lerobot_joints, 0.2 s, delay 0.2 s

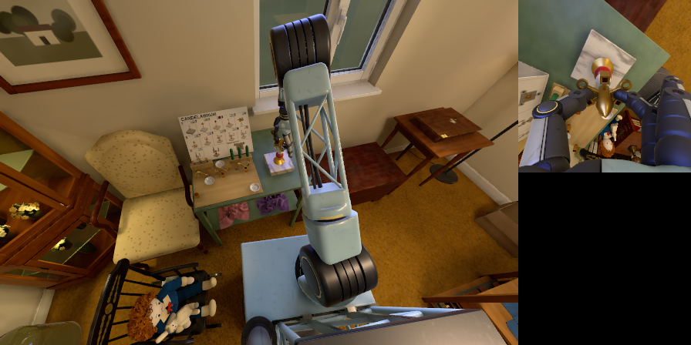R joints -10 44 -19 97 19 46 127, 742 -31 975, -7 2 -100, -81 -58 5, 34, tips 0 -31 175, 30 105 172, 0 26 177, -30 95 176. Torso joints 600. Base. Head -7 54. Camera 12 194 1741, 58 -7 -81, -13 -99 0
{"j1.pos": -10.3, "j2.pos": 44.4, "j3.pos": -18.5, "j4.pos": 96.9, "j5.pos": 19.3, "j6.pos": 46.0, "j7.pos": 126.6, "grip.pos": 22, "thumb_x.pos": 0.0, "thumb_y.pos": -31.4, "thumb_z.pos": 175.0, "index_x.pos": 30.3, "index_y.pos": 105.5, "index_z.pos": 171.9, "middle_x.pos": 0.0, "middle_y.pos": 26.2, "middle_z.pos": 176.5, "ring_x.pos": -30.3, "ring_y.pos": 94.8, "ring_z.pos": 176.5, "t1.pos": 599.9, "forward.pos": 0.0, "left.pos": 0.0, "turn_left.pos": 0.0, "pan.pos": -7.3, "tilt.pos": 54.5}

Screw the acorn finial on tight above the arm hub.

{"j1.pos": -10.4, "j2.pos": 44.6, "j3.pos": -18.8, "j4.pos": 96.7, "j5.pos": 19.7, "j6.pos": 46.6, "j7.pos": 127.9, "grip.pos": 24, "thumb_x.pos": 0.0, "thumb_y.pos": -32.6, "thumb_z.pos": 175.1, "index_x.pos": 30.3, "index_y.pos": 106.5, "index_z.pos": 171.4, "middle_x.pos": 0.0, "middle_y.pos": 27.4, "middle_z.pos": 176.7, "ring_x.pos": -30.3, "ring_y.pos": 94.4, "ring_z.pos": 176.7, "t1.pos": 599.9, "forward.pos": 0.0, "left.pos": 0.0, "turn_left.pos": 0.0, "pan.pos": -7.3, "tilt.pos": 54.5}
